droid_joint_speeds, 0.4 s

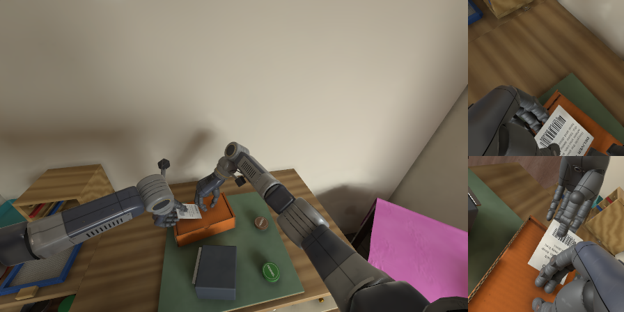R joints 1 69 -40 29 77 -88 -84, 602 -11 91, -1 5 -100, -19 98 5, 12, tips 15 34 124, 23 61 126, 6 61 125, -10 40 67, -21 39 59. L joints 30 83 -94 91 58 -77 150, 571 85 123, 31 -55 -77, -31 -83 46, 19, tips 15 -32 124, 21 -69 126, 4 -62 125, -12 -62 122, -27 -64 109. Torso joints 614. Base. Camera 120 -16 644, 81 -16 -56, -19 -98 0

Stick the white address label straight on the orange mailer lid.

[0.05, 0.05, 0.02, 0.08, 0.00, -0.09, 0.07, 0.81, 0.000, 0.004, 0.001, 0.000, 0.000, 0.000, 0.000, 0.000, 0.000, 0.000, 0.000, 0.000, 0.000, 0.000, 0.000, -0.01, 0.01, 0.01, 0.01, 0.00, -0.02, 0.02, 0.80, 0.000, 0.000, 0.000, 0.002, 0.000, 0.000, 0.000, 0.000, 0.000, 0.000, 0.000, 0.000, 0.000, 0.000, 0.000, 0.000, 0.000, 0.000, 0.000]
